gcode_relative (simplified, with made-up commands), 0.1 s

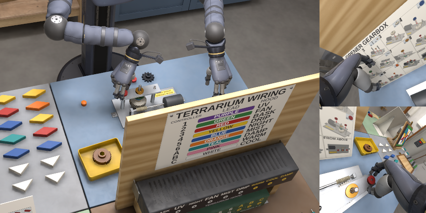R 587 -170 111, 0 0 -100, 56 -83 0, 39, tips 11 20 124, 25 74 125, 6 75 125, -10 41 59, -22 40 54. L 769 103 222, 0 0 -100, -100 7 0, 59, tips 15 -10 124, 24 -83 126, 7 -83 125, -10 -40 66, -21 -39 59. Camera 1674 -745 1571, -52 36 -78, 43 89 13

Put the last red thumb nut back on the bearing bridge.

T1 G91 G1 X0.0 Y0.0 Z0.0 A0.0 B0.0 C0.0 S40.4
T2 G91 G1 X0.0 Y0.0 Z0.0 A0.0 B0.0 C0.0 S58.6
